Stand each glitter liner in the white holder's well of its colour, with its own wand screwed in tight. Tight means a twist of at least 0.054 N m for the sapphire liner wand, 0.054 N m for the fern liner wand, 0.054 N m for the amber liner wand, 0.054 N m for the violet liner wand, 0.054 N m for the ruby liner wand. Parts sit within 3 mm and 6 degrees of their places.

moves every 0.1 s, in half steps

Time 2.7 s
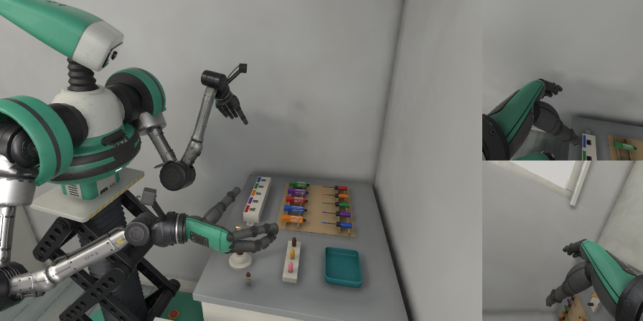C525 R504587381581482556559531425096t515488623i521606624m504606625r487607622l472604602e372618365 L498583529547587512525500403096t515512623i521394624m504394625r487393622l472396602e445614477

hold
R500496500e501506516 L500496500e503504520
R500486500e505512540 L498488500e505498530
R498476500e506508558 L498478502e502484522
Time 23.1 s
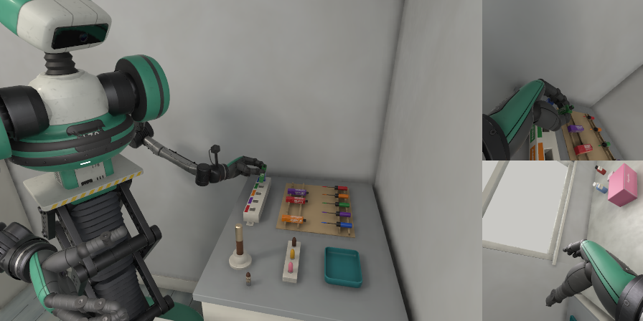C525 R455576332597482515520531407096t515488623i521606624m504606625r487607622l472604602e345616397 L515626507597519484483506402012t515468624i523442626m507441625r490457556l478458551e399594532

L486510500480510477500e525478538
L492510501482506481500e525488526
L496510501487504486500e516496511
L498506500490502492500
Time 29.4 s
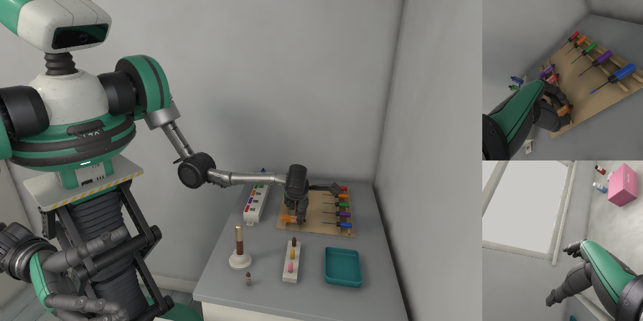C525 R455576332597482515520531407096t515488623i521606624m504606625r487607622l472604602e345616397 L543646456497600502476501403016t515470624i524439625m506439625r490460566l479461560e463607470

Lt500496500i500505500m500504500
L500494500t500499500i499500500m501500500
L500486500t501492498i499502499m500502499r500500499l500500499
L500474500t502486495i498505497m500505497r500500497l500500497
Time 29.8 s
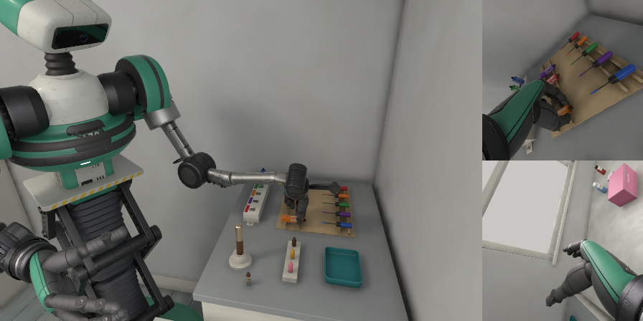C525 R455576332597482515520531407096t515488623i521606624m504606625r487607622l472604602e345616397 L542645456497600502476501403015t515470625i524440626m506440625r490460566l479461560e463607470

L500468500t502483494i499508497m499508496
L500476500r500500497
Li499509497m500508496r500500497l501499498
L500498500l501499498
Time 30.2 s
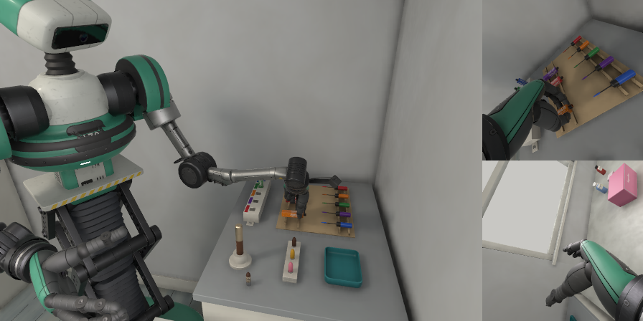C525 R455576332597482515520531407096t515488623i521606624m504606625r487607622l472604602e345616397 L542641456497600502476501403012t515468624i524441625m506440625r490460562l479460556e463607470

Lm500508497r500500497l501499498
Lr500499497l500500498
L498496500499498496500
L496488503500496486500r500499497l500500498
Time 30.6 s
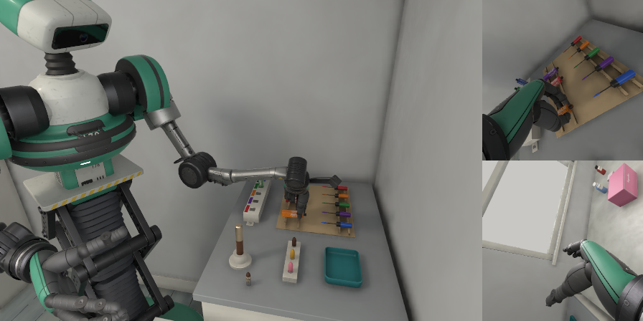C525 R455576332597482515520531407096t515488623i521606624m504606625r487607622l472604602e345616397 L542640456498600501476501403012t515468624i524441625m507441625r490459559l479460554e463607470

L491480506502494475500
L484476511504492465500
L473472521503492457500r500499499l500499498e444532540
L461468535503492447500e427536559
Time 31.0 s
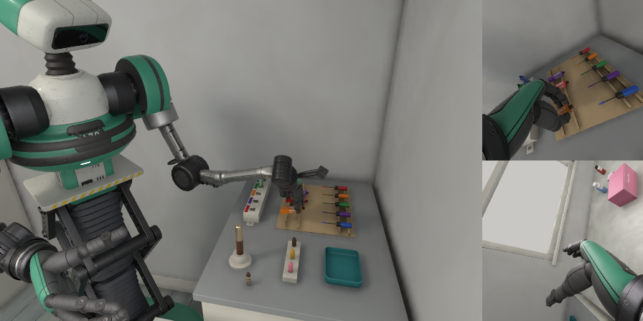C525 R455576332597482515520531407096t515488623i521606624m504606625r487607622l472604602e345616397 L540636458520598503482507402012t515468624i524441625m507441625r490459557l479459552e455611474

L450468549502494443500e409536575
L439472559502496439500r499499499e395528587
L435478568500498439500e387516609
L430482575497502438500e397492644
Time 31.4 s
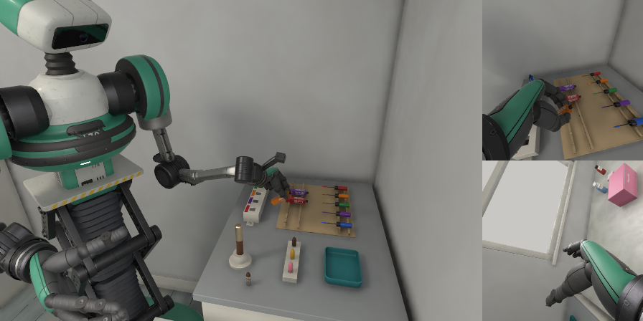C525 R455576332597482515520531407096t515488623i521606624m504606625r487607622l472604602e345616397 L531629470558581504489513402012t515468624i524441625m507441625r490458556l478459551e435617492

L429486579495508438500e414464671
L431492579492512441500e413438665
L437500572486514444500e411426633
L446504562483514446500e413424596
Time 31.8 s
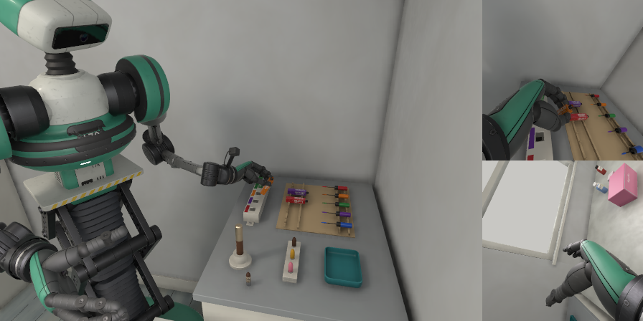C525 R455576332597482515520531407096t515488623i521606624m504606625r487607622l472604602e345616397 L518625485586550495487512402012t515468624i524441625m507441625r490458556l478459551e417607524

L454510551482516452500e426434564
L466512538483514458500
L477514528484512464500
L487512519485510470500
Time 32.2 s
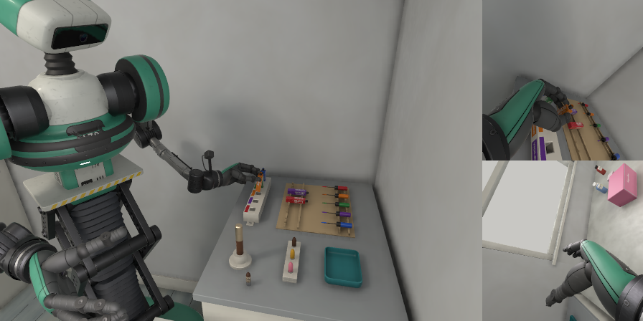C525 R455576332597482515520531407096t515488623i521606624m504606625r487607622l472604602e345616397 L511626493596521481479505402012t515468624i524441625m507441625r490458556l478459551e406596534

L492512514488508476500
L495510507489504484500
L496508503494502489500
hold
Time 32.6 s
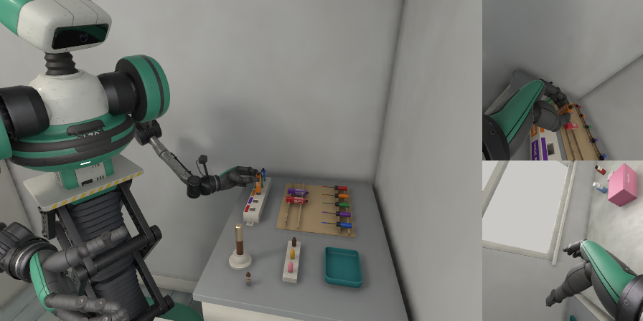C525 R455576332597482515520531407096t515488623i521606624m504606625r487607622l472604602e345616397 L510628494597507476476501403012t515468624i524441625m507441625r490458556l478459551e406595536

hold
hold
L500500500500494502500
L500502500501490506500t501485496m499509496r500499500
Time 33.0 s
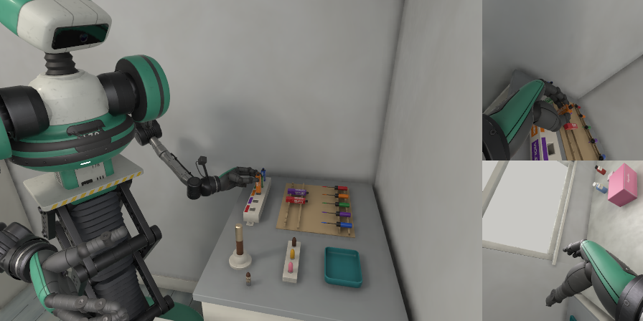C525 R455576332597482515520531407096t515488623i521606624m504606625r487607622l472604602e345616397 L510628494597506477477501403012t515468624i524441625m507441625r490458556l478459551e406595535

L500508498
L500512498500496502500
L500516500
L500518500
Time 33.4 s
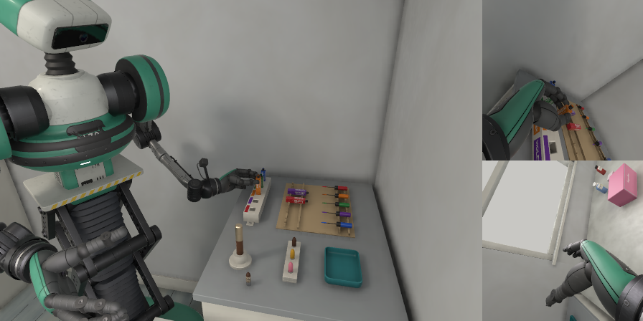C525 R455576332597482515520531407096t515488623i521606624m504606625r487607622l472604602e345616397 L510630494598508481481501402012t515468624i524441625m506441625r490457556l478459551e406597533

L500522500
L500524500
L500522500
L500518500
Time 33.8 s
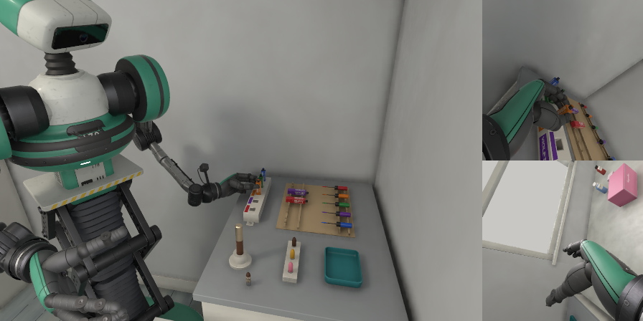C525 R455576332597482515520531407096t515488623i521606624m504606625r487607622l472604602e345616397 L510635494598508481481501402012t515468624i524441625m506441625r490457556l478459551e407599531

L500510500
hold
hold
Lt501492498i499504499m500504498
L500500500500498500500t499500500i500501500m500501500
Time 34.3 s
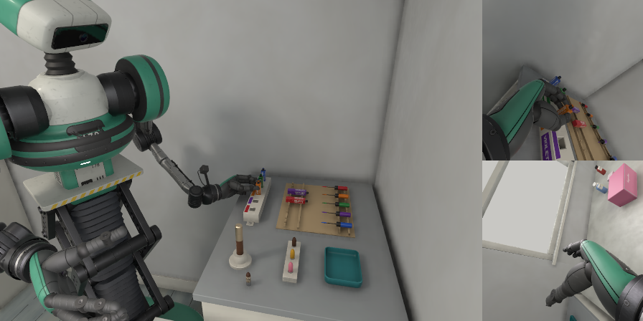C525 R455576332597482515520531407096t515488623i521606624m504606625r487607622l472604602e345616397 L510636494598508481481501402012t515468624i524441625m506441625r490457556l478459551e407599531

Lt500501500i500499500m500499500
L500498500500500502500t500502500i500498500m500498500
L500486500503500508500t500502500i500498500m500498500
L502474500509496517500t500502500i500497500m500497500e495492507
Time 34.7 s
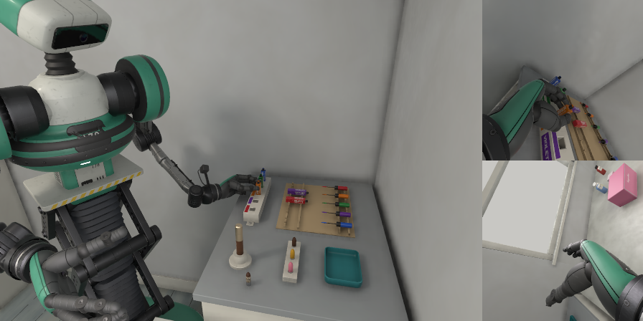C525 R455576332597482515520531407096t515488623i521606624m504606625r487607622l472604602e345616397 L510635494598510482481501402017t515471624i524439625m506439625r490457556l478459551e406599531

L502464498513492526500t500502500i500496500m500496500r500501501l500500501e499492508
L504458497516488534500t500501500r500502503l500501503e510496508
L516460499518486544500r500503505l501503504e525508502
L533464500519484550500t500501500i500497500m500497500r500502506l501502505e540528485
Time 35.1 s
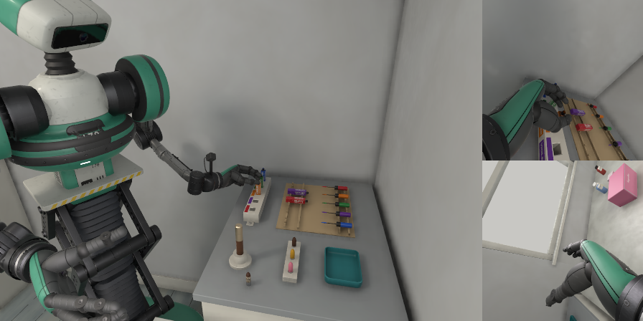C525 R455576332597482515520531407096t515488623i521606624m504606625r487607622l472604602e345616397 L511629494594534491488508401022t515472624i524435625m506435625r490459559l478460553e408598532

L553474501517486554500t500502500i500497500m500497500r500500504l501501503e559546465
L571486502514488558500m500497500r500500502e583554449
L588498505511490561500t500502500r500500502l500500502e595558429
L597506508509492561500r500500502e600558399
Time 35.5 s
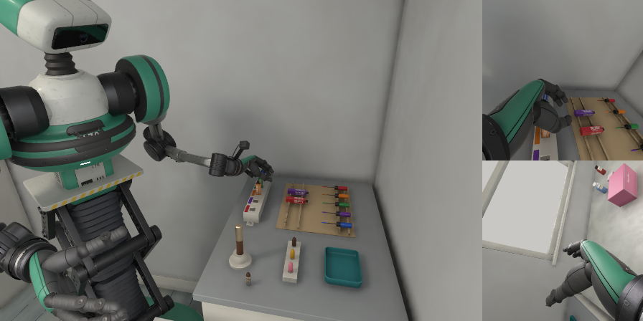C525 R455576332597482515520531407096t515488623i521606624m504606625r487607622l472604602e345616397 L524627495573568504492515401027t515474624i524432625m506432625r490460563l479461557e423608523

L601516509504496560500r500500502e601550379
L601520509500498561500r500500502l501500502e609532378
L593524508498504559500e613510391
L580524506495506556500e608490408
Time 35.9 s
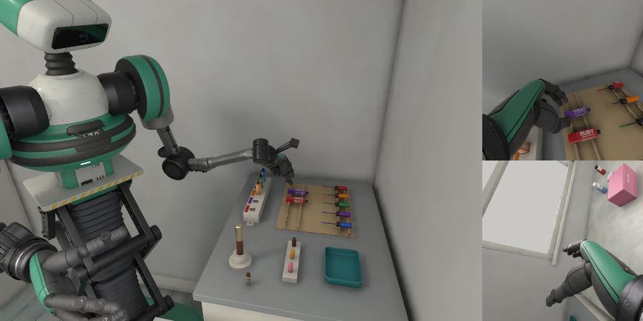C525 R455576332597482515519531407096t515488623i521606624m504606625r487607622l472604602e345616397 L542632497539592506488511401028t515475624i524432625m506432625r490460566l479461559e444615499

L562524507496508549500e590480423
L546520506497510543500e574476436
L531518505498510535500e556478450
L521514504499508529500e544478460
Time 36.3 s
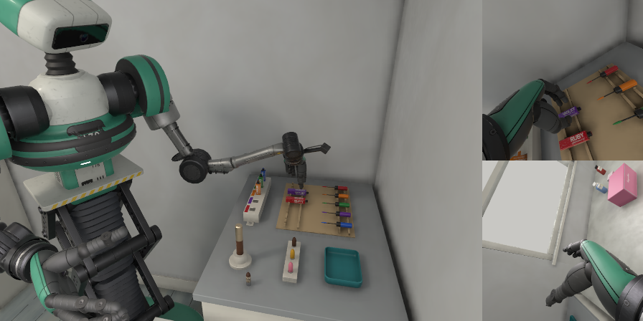C525 R455576332597482515519531407096t515488623i521606624m504606625r487607622l472604602e345616397 L551637498508600501480503402028t515475624i524432625m506432625r490460566l479461559e460611485

L513510502499506520500e531482470
L506508501500504514500e521488480
L502506502501502508500
hold
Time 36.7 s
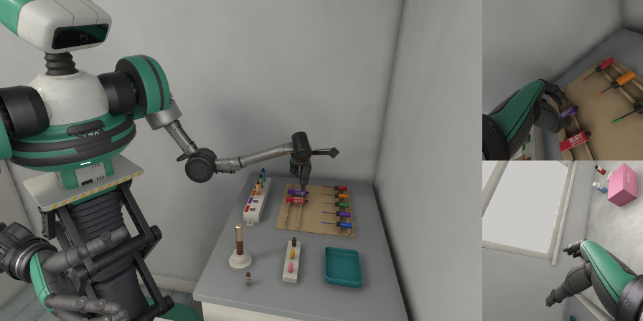C525 R455576332597482515520531407096t515488623i521606624m504606625r487607622l472604602e345616397 L553639498497600501476500403028t515475624i524432625m506432625r490460566l479461559e465608481

hold
hold
L500512500
L500524500
L500530500
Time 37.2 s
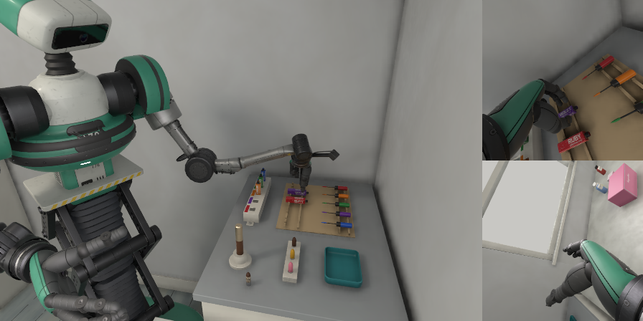C525 R455576332597482515520531407096t515488623i521606624m504606625r487607622l472604602e345616397 L553641498496600501476500403028t515475624i524432625m506432625r490460566l479461559e465608481

L500528500t500497500i500503500m500503500
L500522500t500495500i500505500m500505500
L500514500t500495500
L500506500t500495500i500505500m500505500
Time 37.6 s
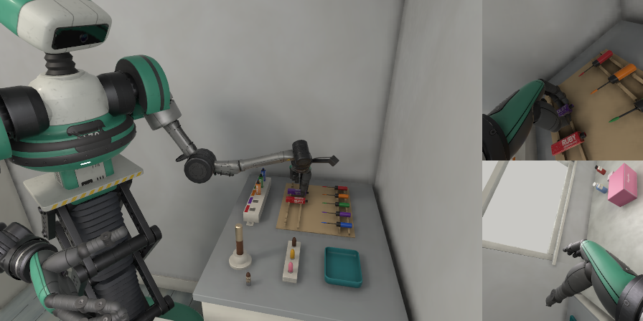C525 R455576332597482515520531407096t515488623i521606624m504606625r487607622l472604602e345616397 L553645498497600501476500403020t515471624i524436625m506436625r490460566l479461559e464608481

Lt500496500i500505500m500505500
Lt500496500i500505500m500505500
Lt500499500i500502500m500501500
L498494500t500493498i499503499m500502499r500500499l500500499
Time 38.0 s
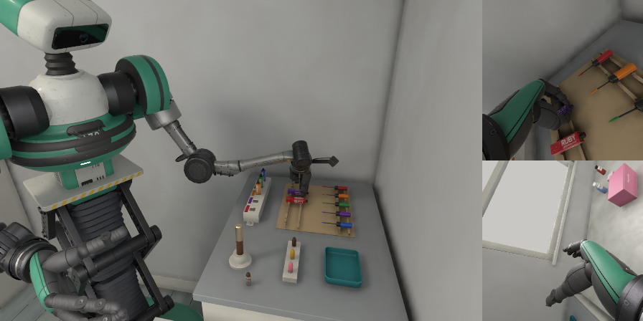C525 R455576332597482515520531407096t515488623i521606624m504606625r487607622l472604602e345616397 L553646498497600501476500403015t515469625i524440626m507439626r490460566l479461559e464608481

L500486500t501486495i498505497m499505497r500500497l500500498
L500474500t502482494i498508497m499508496l501500497
L500468500r500500497
L500476500i499509498m500508497r500500497l501499497
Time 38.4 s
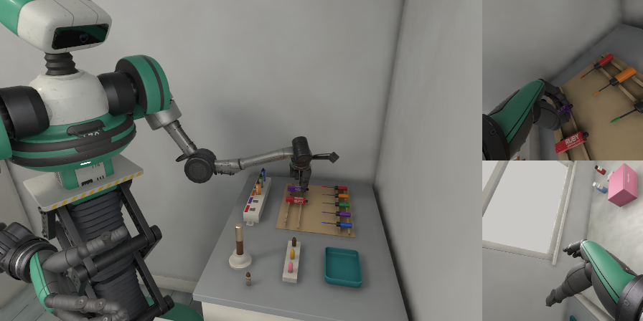C525 R455576332597482515520531407096t515488623i521606624m504606625r487607622l472604602e345616397 L553641498497600501476500403012t515467624i523440625m506439625r490460563l479461557e465608481

Li499509497
Lr500500497l500500498
Lr500499497l500500498
hold
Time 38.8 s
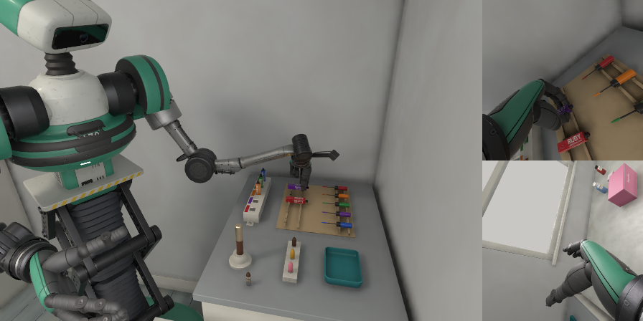C525 R455576332597482515520531407096t515488623i521606624m504606625r487607622l472604602e345616397 L553640498497600501476500403012t515467624i524440625m507440625r490460560l479461554e465608481

L498496500501500496500
L498490500504500487500r500499498l500499498
L496484499506500477500
L494478499508502466500
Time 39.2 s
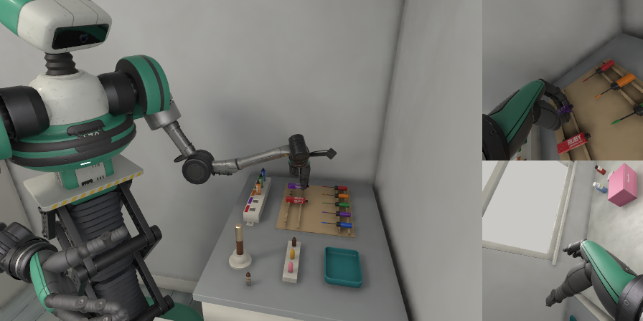C525 R455576332597482515520531407096t515488623i521606624m504606625r487607622l472604602e345616397 L553639498505600503477504403012t515467624i524440625m507440625r490458557l479460552e462610481

L489474498511504458500r500499499l500499499
L483470495511506449500e420530530
L468466491509508446500e409528560
L453466488506510442500e401518594
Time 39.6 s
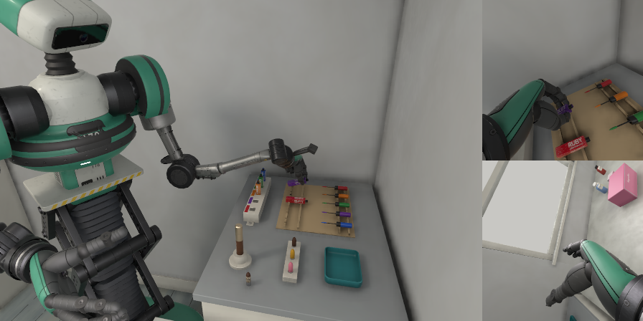C525 R455576332597482515520531407096t515488623i521606624m504606625r487607622l472604602e345616397 L551632497538592509477519405012t515467624i524440625m507440625r490458556l478459551e446616487

L438470482502512441500e399502617
L427474478496514442500e400484627
L416478474488516445500e407466628
L412482473483516446500e415450620
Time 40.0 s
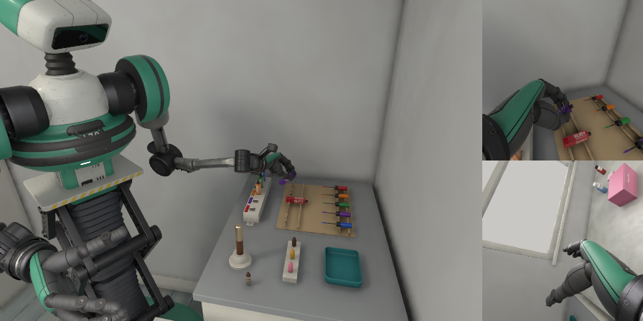C525 R455576332597482515520531407096t515488623i521606624m504606625r487607622l472604602e345616397 L538625493571570502477527406012t515467624i524440625m507440625r490457556l478459551e427613512

L410488471477516447500e422444599
L412496473471514448500e430444577
L416502474467512451500e438454551
L427506476466510455500e448464529
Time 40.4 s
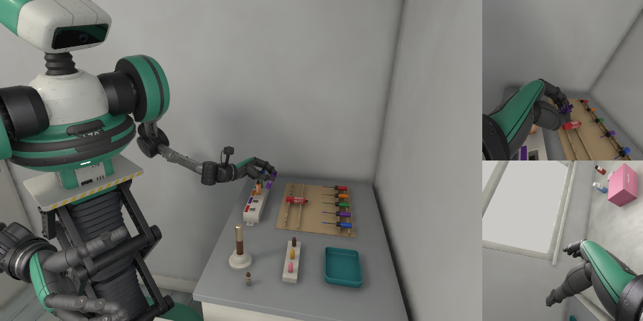C525 R455576332597482515520531407096t515488623i521606624m504606625r487607622l472604602e345616397 L521622487591539484476517404012t515467624i524440625m507440625r490457556l478459551e412603528

L440510480469506461500e466476516
L455512484472504466500e488486512
L465514488475504472500e504492511
L472516489480502477500e508498509
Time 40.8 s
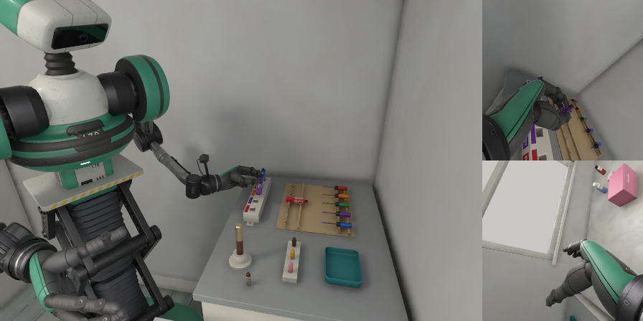C525 R455576332597482515520531407096t515488623i521606624m504606625r487607622l472604602e345616397 L511624483596512476475503403012t515467624i524440625m507440625r490457556l478459551e408599531

L476518492485500486500
L483522493493500493500
L489520496
hold
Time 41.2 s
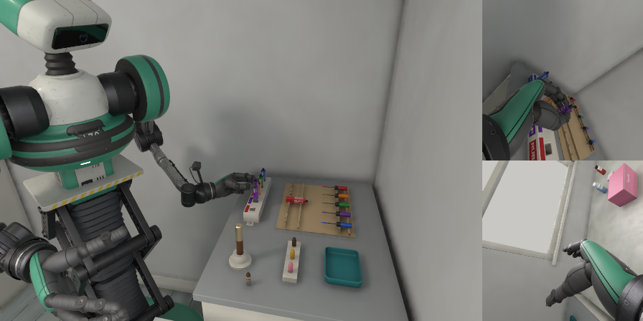C525 R455576332597482515520531407096t515488623i521606624m504606625r487607622l472604602e345616397 L507627482597504475475498403012t515467624i524440625m507440625r490457556l478459551e408600530

hold
hold
L500502500500496502500
L498504498501492504500
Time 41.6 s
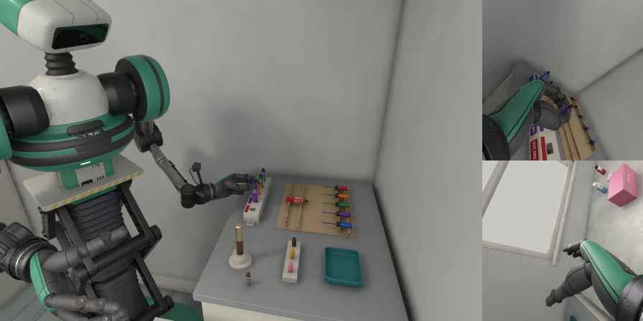C525 R455576332597482515520531407096t515488623i521606624m504606625r487607622l472604602e345616397 L507628482597505476476498403012t515467624i524440625m507440625r490457556l478459551e408600530

L498508498
L500512500
L502516500
L500518500
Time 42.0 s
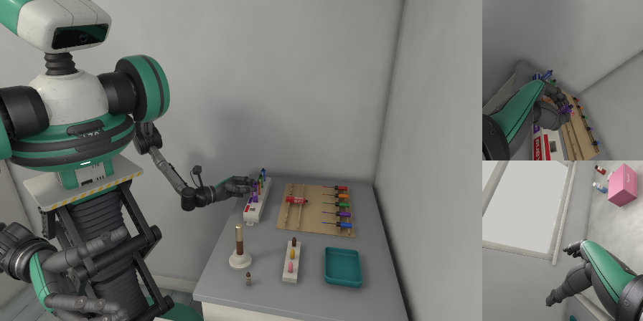C525 R455576332597482515520531407096t515488623i521606624m504606625r487607622l472604602e345616397 L507631482597506478478498402012t515467624i524440625m507440625r490457556l478459551e408602528

L500522500
L500522500
L500522500
L500518500500498500500
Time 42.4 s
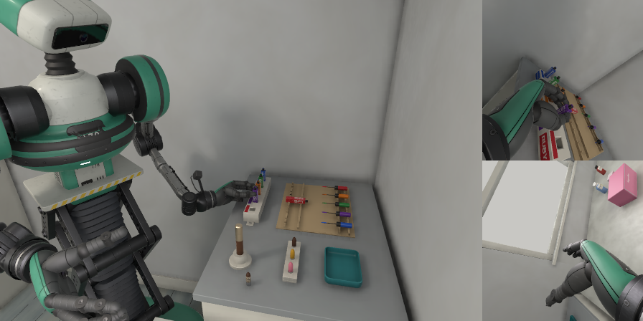C525 R455576332597482515520531407096t515488623i521606624m504606625r487607622l472604602e345616397 L507635482597506478478498402012t515467624i524440625m507440625r490457556l478459551e409603527

hold
hold
hold
Lt501492498i499504499m500504498e512498508
Lt501500500i500501500m500501500
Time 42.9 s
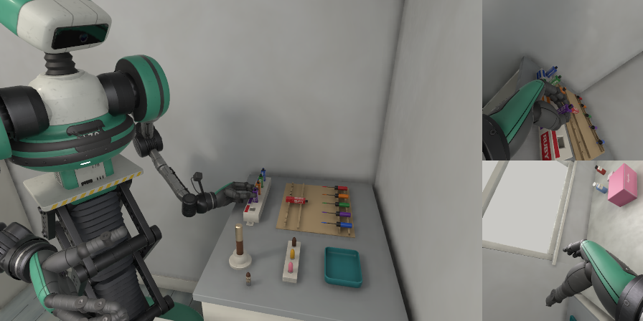C525 R455576332597482515520531407096t515488623i521606624m504606625r487607622l472604602e345616397 L507636482598505479479498402012t515467624i524440625m507440625r490457556l478459551e410603526

Lt500501500i500499500m500499500e514500508
L500498500t500501500i500498500m500498500
L500486500501498508500t500501500i500498500m500497500
L502474500503496518500t500502500i500497500m500497500e500492510
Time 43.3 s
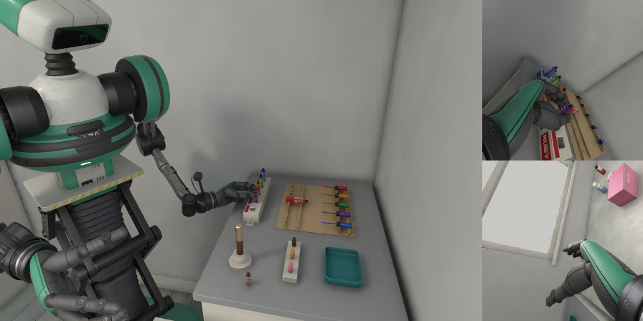C525 R455576332597482515520531407096t515488623i521606624m504606625r487607622l472604602e345617397 L507635482598507480480498402017t515469624i524438626m507437625r490457556l478459551e411603527

L502464498507492529500t500503500i500497500m500497500e497492509
L504460497509490539500i500497500r500502502l500501502e494498499
L516458501508488547500r500501504l501502505e504510487
L533464500507488554500t500502500i500498500m500498500l500501504e526524477
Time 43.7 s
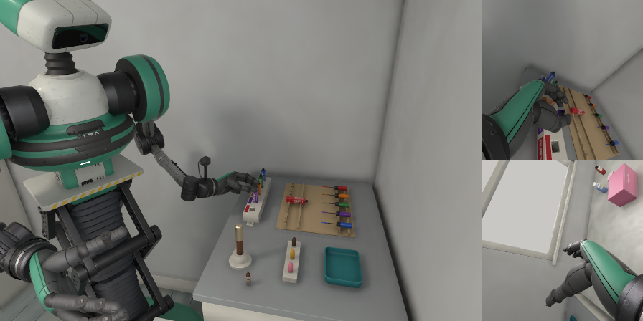C525 R455576332597482515520531407096t515488623i521606624m504606625r487607622l472604602e345616397 L508629482594533487487499401022t515472624i524435626m507435625r490459558l478460553e410603528

L553474501508490557500t500503500i500497500m500497500r500501506l500501503e552538461
L569486502508494559500l500500502e574546445
L584496504507498562500r500501505e586550422
L594506504507500562500r500500502l501500502e598546408
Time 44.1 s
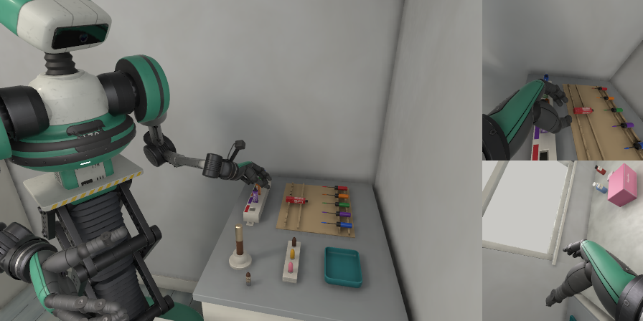C525 R455576332597482515520531407096t515488623i521606624m504606625r487607622l472604602e345616397 L520627483573568494492500400028t515475624i524432626m507432625r490460564l478461556e424611517

L598514505507502562500r500500502e609532402
L598520505506506560500l500500502e612516397
L592522506506510558500l500500502e605500401
L580524504508512556500e598488410
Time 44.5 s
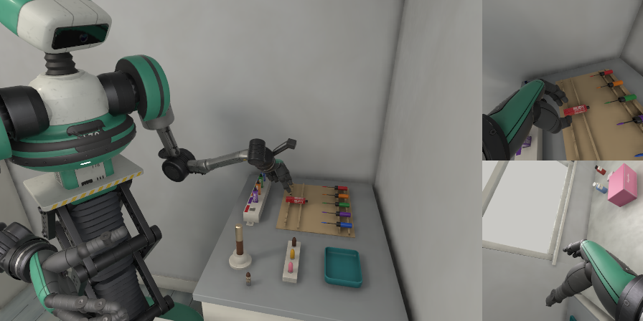C525 R455576332597482515519531407096t515488623i521606624m504606625r487607622l472604602e345616397 L538632483538592495488500401028t515475624i524432626m507432625r490460566l479461559e445615496

L563522503508512547500e584480424
L547520504509512541500e566478436
L533516502508512533500e550478451
L521514502507510527500e540480471
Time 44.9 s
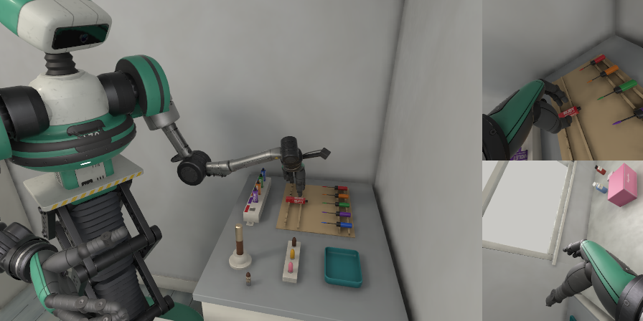C525 R455576332597482515519531407096t515488623i521606624m504606625r487607622l472604602e345616397 L548637484508600498480500402028t515475624i524432626m507432625r490460566l479461559e460611483

L513512502507506519500e529484483
L508510501505504515500e520488486
Le508494490
hold
